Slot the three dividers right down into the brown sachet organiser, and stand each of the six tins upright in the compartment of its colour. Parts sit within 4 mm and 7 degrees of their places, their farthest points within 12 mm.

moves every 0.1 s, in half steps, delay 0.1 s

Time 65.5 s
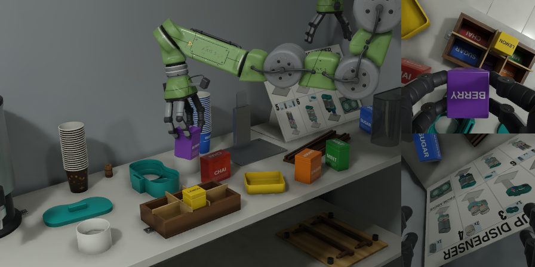C521 R609600751500600500401500486126t518426647i518574647m482574647r482426647e645559686 L483631595514598483440495420040t519528646i518471646m482472646r482528646e547584583

L481538419498550487500
L486528441499538490500
L492518463499524495500
L496506484498512499500
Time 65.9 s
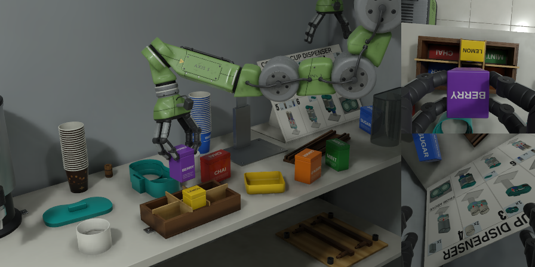C521 R609600751500600500401500486126t518426647i518574647m482574647r482426647e645559686 L480638582517596478420500440040t519528646i518471646m482472646r482528646e544590579

hold
L504496500
hold
hold
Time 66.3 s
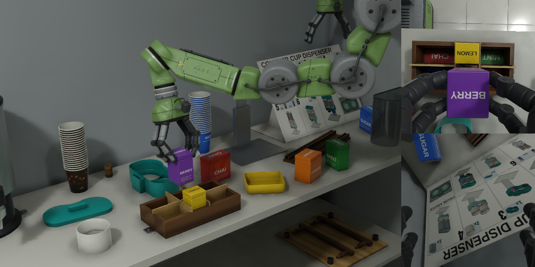C521 R609600751500600500401500486126t518426647i518574647m482574647r482426647e645559686 L479638581516596477419500442040t519528646i518471646m482472646r482528646e544591579

hold
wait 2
L505498503
hold
hold
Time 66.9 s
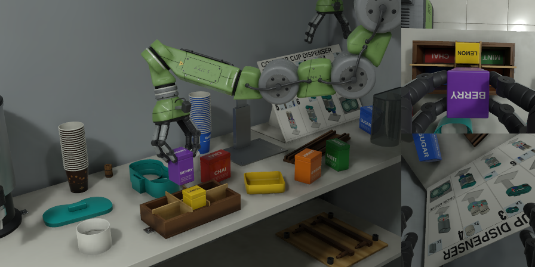C521 R609600751500600500401500486126t518426647i518574647m482574647r482426647e645559686 L480638581516596477419500442040t519528646i518471646m482472646r482528646e544591579

L503496499
hold
L503502499
L501516498503502502500e501508498
L502530497e505514499
L504544498e505522499
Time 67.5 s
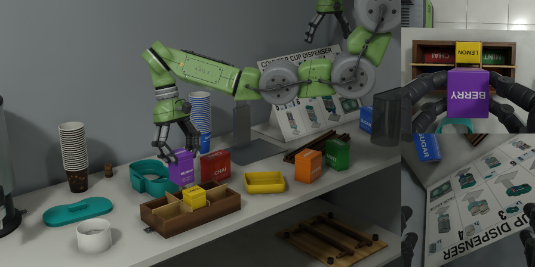C521 R609600751500600500401500486126t518426647i518574647m482574647r482426647e645559686 L479641581515596478418500442040t519528646i518471646m482472646r482528646e545593579

L503552499
L503554499
L503554499
L503554499
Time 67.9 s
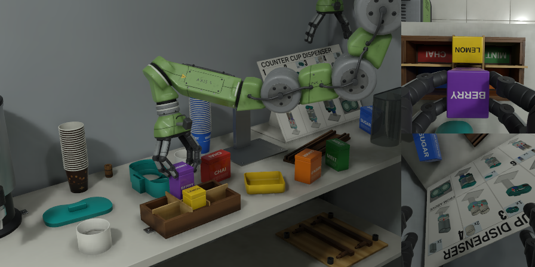C521 R609600751500600500401500486126t518426647i518574647m482574647r482426647e645559686 L479652581516596478418500442040t519528646i518471646m482472646r482528646e545599578

L503546499
L503530499
L503512499
L503502499
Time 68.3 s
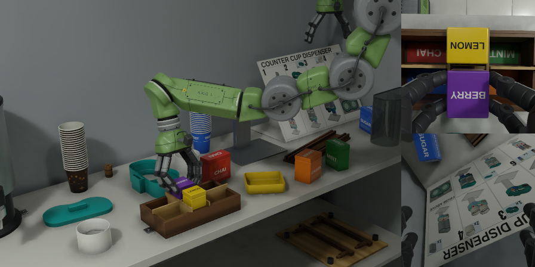C521 R609600751500600500401500486126t518426647i518574647m482574647r482426647e645560686 L479660581516596478418500442040t519528646i518471646m482472646r482528646e546602578

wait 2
L503496499t500486496i500521494m500520494r500480494
Lt500499500i500502500m500502500r500498500
Lt500501500i500499500m500499500r500501500
L503494499t500501500i500499500m500499500r500501500
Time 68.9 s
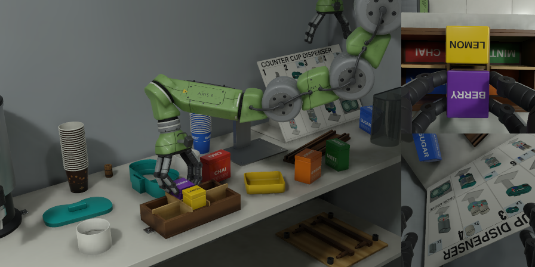C521 R609600751500600500401500486126t518426647i518574647m482574647r482426647e645560686 L479660581515596478418500442044t519529647i518470647m482470646r482530647e546602578

L503482499t500502500i500499500m500499500r500501500
L503466502t500502500i500498500m500498500r500502500
L510446511502504501500t500508500i500492500m500492500r500508500
L522436522503510499500t500513500i500487500m500487500r500514500
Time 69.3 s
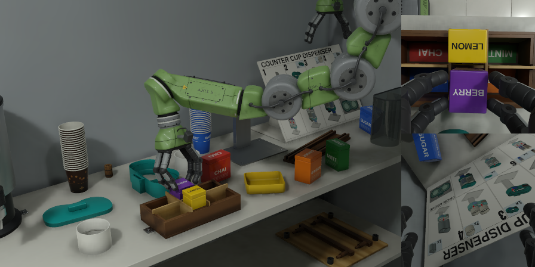C521 R609600751500600500401500486126t518426647i518574647m482574647r482426647e645559686 L480654582515597479418500443050t519533647i518467647m482467646r482533647e546600579

L543444546505518499500t500516500i500485500m500484500r500516500
L560462568509528496500i500489500
L577482585512536495500
L586496595514542496500
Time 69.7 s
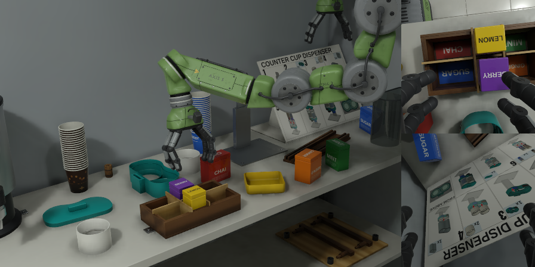C521 R609600751500600500401500486126t518426647i518574647m482574647r482426647e645559686 L491646594512598482409503459079t519548647i518453647m482452647r482548647e556597581

L594504597514544496500
L597506592514544496500
L602506588512546495500
L607506582511548497500
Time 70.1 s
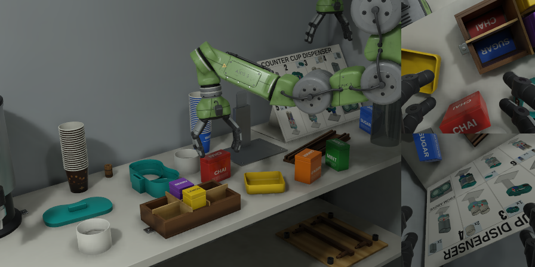C521 R609600751500600500401500486126t518426647i518574647m482574647r482426647e645559686 L510647614508599487401507490080t519549647i518452647m482452646r482548647e570601583

L612506573513548498500
L618508563513548498500
L622508549512548500500
L629508537512548500500
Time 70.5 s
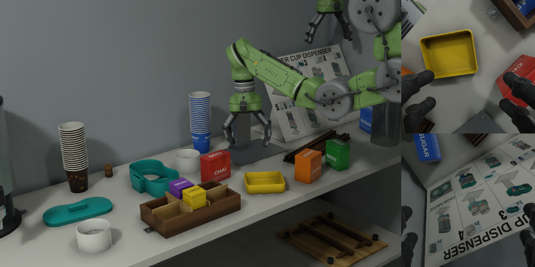C521 R609600751500600500401500486126t518426647i518574647m482574647r482426647e645559686 L533648627504600492403506524080t519549647i518452647m482452646r482548647e585605580

L632508520510546499500
L633510507509544501500
L624514494507540500500
L609514488507534500500
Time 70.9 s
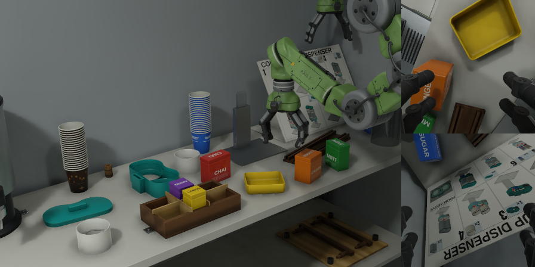C521 R609600751500600500401500486126t518426647i518574647m482574647r482426647e645559686 L559650629500600498415501553080t519549647i518452647m482451646r482548647e598608567

L581512485504526500500
L554510488503516499500
L527506493501508498500
hold
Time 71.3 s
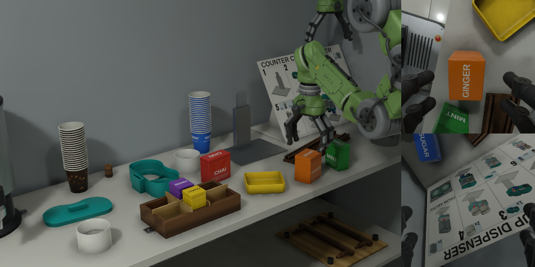C521 R609600751500600500401500486126t518426647i518574647m482574647r482426647e645559686 L571652627499600500423499564080t519549647i518452647m482451646r482548647e602610559

L502500497
hold
L501502498t500496500i500503500m500503500r500497500
L499518497t500494500i500505500m500505500r500495500
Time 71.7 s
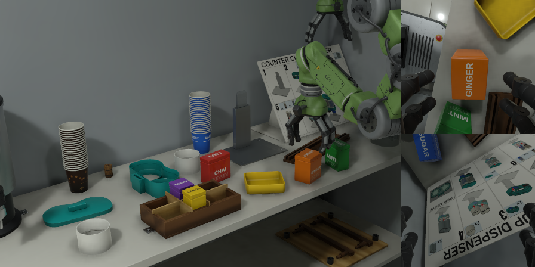C521 R609600751500600500401500486126t518426647i518574647m482574647r482426647e645559686 L572652627500600500423500564080t519548647i518452647m482452646r482548647e602610559

L498534496m500505500
L498544496t500496500i500505500m500505500r500495500
L498542499501500498500t500496500i500505500m500505500r500495500
L501530498t500496500i500505500m500505500r500495500
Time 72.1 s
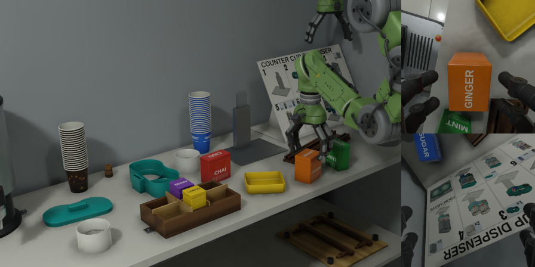C521 R609600751500600500401500486126t518426647i518574647m482574647r482426647e645560686 L571660627501600500423501564067t519542647i518458647m482458646r482542647e602613558

L501518498t500495500i500505500m500505500r500495500
Lt500495500i500505500m500505500r500495500
L501502498t500495500i500505500m500505500r500495500
Lt500495500i500505500m500505500r500495500
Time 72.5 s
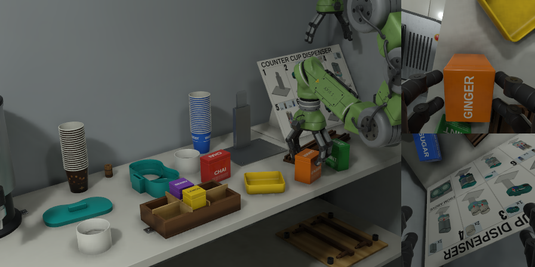C521 R609600751500600500401500486126t518426647i518574647m482574647r482426647e645560686 L571662627501600500423501564056t519536647i518464647m482463646r482537647e603614558

Lt500495500i500505500m500505500r500495500
Lt500495500i500505500m500505500r500495500
Lt499500500i500501500m500505500r500495500
Lt500495499i500508499m500507499r500493499
Lt500485496i500523494m500521494r500479494
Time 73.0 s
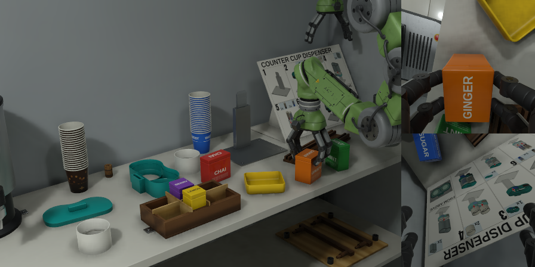C521 R609600751500600500401500486126t518426647i518574647m482574647r482426647e645560686 L571662627501600500423501564051t518533647i518466647m482467647r482533647e603614558

L499500497t500475492i500535488m500534488r500466488
Lt500473491i500537486m500536486r500463486
L499500497t500474491
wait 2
L501484498
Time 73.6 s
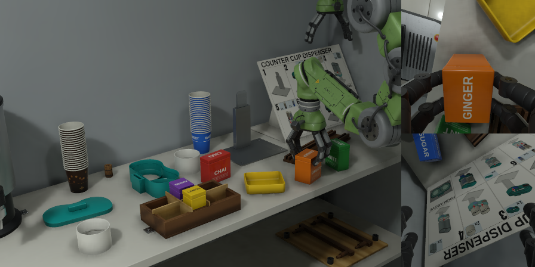C521 R609600751500600500401500486126t518426647i518574647m482574647r482426647e645560686 L571663627501600500423501564046t519531646i518468646m482469646r482531646e603614558

L501464498
L500432500
L496410502500498500500
L481406512500492500500
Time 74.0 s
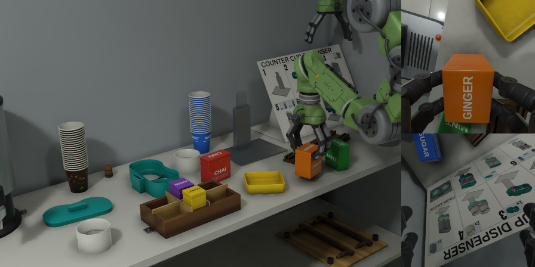C521 R609600751500600500401500486126t518426647i518574647m482574647r482426647e645559686 L571653627501600500423500564046t519531646i518468646m482468646r482531646e602609559

L463418523500486500500
L435444539500474500500
L412466550500464500500
L398484551500454500500
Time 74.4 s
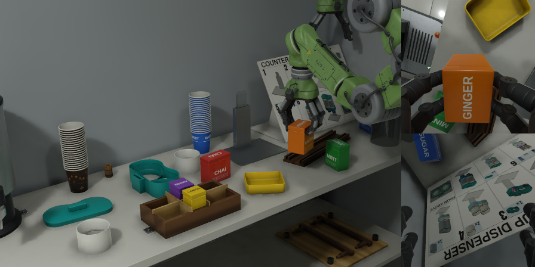C521 R609600751500600500401500486126t518426647i518574647m482574647r482426647e645560686 L561639633501600500415501553046t519531646i518468646m482468646r482531646e596600572

L389490546499448502500
L388494532501442503500
L389494516501436503500
L395494494501432503500
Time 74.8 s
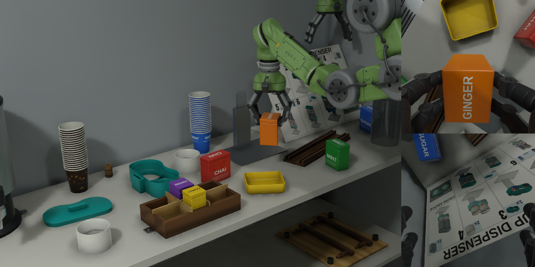C521 R609600751500600500401500486126t518426647i518574647m482574647r482426647e645560686 L539637642501600500402502517046t519531646i518468646m482468646r482531646e583596585

L400492476501430503500e449492519
L410494456501428503500e458494505
L416494441501428503500e464496495
L425494426501428503500
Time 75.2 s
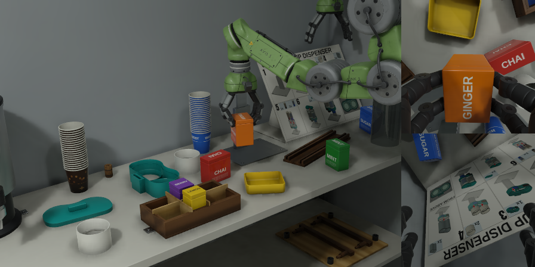C521 R609600751500600500401500486126t518426647i518574647m482574647r482426647e645559686 L519636636501600500405501468046t519531646i518468646m482468646r482531646e574594587

L434496415501430503500
L442496405499432502500
L447494401499434502500
L449496398499434502500
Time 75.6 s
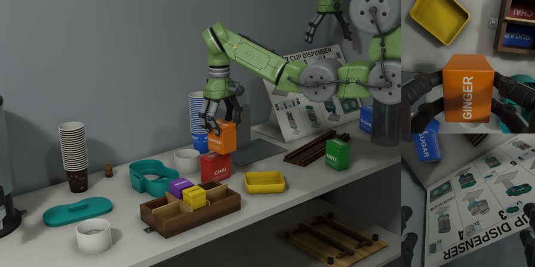C521 R609600751500600500401500486126t518426647i518574647m482574647r482426647e645560686 L505635619501600501432501427046t519531646i518468646m482468646r482531646e570592582

L450496396499434502500
L452498397500434500500
L451498399500434500500
L446498403499434502500
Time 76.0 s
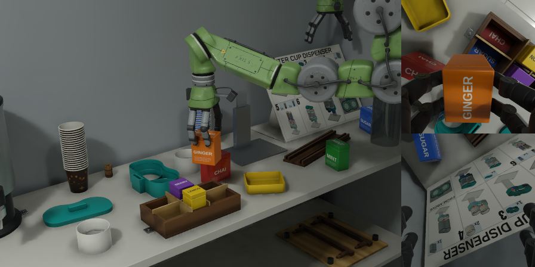C521 R609600751500600500401500486126t518426647i518574647m482574647r482426647e645560686 L494635598500600501474501404046t519531646i518468646m482468646r482531646e565589576

L441498407499432502500
L436500416499432502500
L432502427499432502500
L429506444497436501500
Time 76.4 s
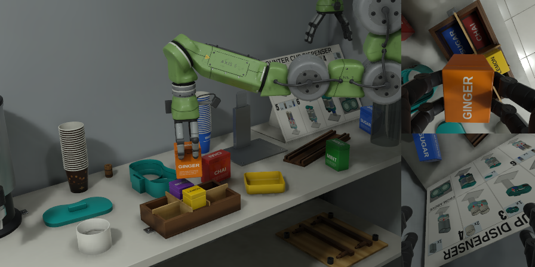C521 R609600751500600500401500486126t518426647i518574647m482574647r482426647e645560686 L481636579500600501522501402046t519531646i518468646m482468646r482531646e555586571

L432510458497444501500
L447512476499458502500
L466510487501472503500
L485504498
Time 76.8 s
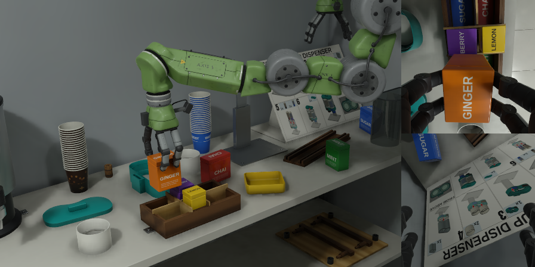C521 R609600751500600500401500486126t518426647i518574647m482574647r482426647e645560686 L468638571501600500556500417046t519531646i518468646m482468646r482531646e544582569

hold
L503496502499500502500
L503496502499500502500
hold
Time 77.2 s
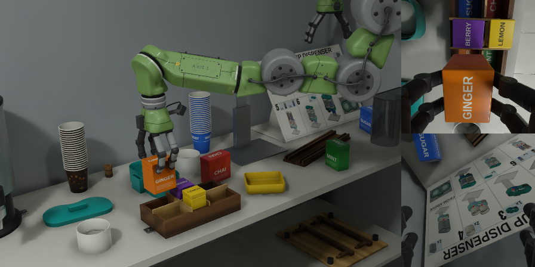C521 R609600751500600500401500486126t518426647i518574647m482574647r482426647e645560686 L466639571500600500559500419046t519531646i518468646m482468646r482531646e544582569

Re498498503 L504502500e499510502
L504512500
L506526501501502503500
L505536503
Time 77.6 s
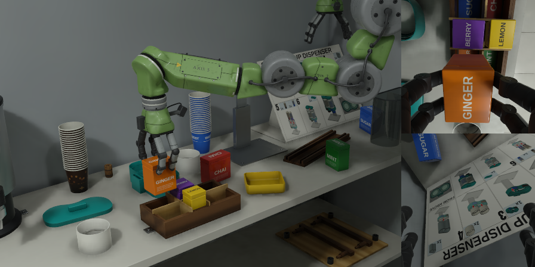C521 R609600751500600500401500486126t518426647i518574647m482574647r482426647e645559686 L467641572499600500558500419046t519531646i518468646m482468646r482531646e545585569

L505548503
L503552499
L503554499
L503554499
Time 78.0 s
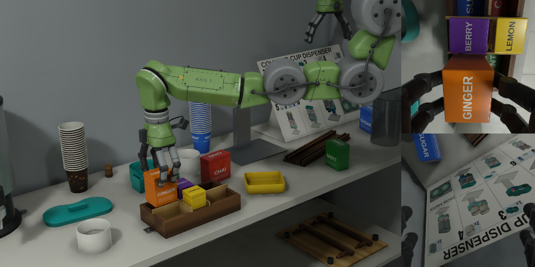C521 R609600751500600500401500486126t518426647i518574647m482574647r482426647e645559686 L467651572499600500558501418046t519531646i518468646m482468646r482531646e545590569

L503550499
L503534499
L503518499
hold
